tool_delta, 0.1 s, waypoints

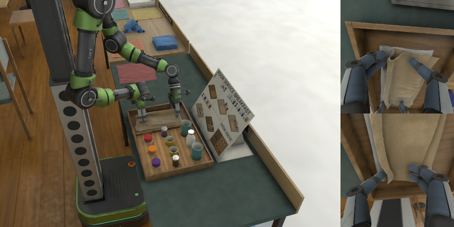R -169 1103 1321, 0 100 -2, 26 -2 -97, 50, tips 0 -35 145, 12 33 147, -12 33 147. L 21 1103 1372, -1 100 1, 25 1 -97, 50, tips 0 34 145, 12 -33 146, -12 -33 146. Base. Camera 1135, 0 63 77, 100 1 0

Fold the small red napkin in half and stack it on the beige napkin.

R500500500500500498501t500499501i500501500m500501500 L500500499500500499501t500501500i500500500m500500500 B500499500
